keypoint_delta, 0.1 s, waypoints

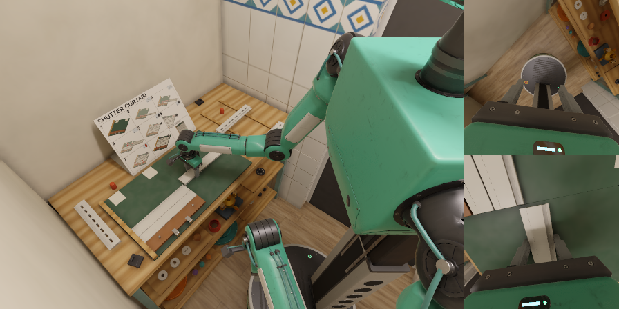R -185 958 733, 1 100 0, -77 1 64, 49. L 75 813 266, 0 100 0, 0 0 100, 74. Base. Camera 980, 0 75 66, 100 0 0

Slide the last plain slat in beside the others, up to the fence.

R497502496493499507508500494 L499500500501500500501501500 B500501501
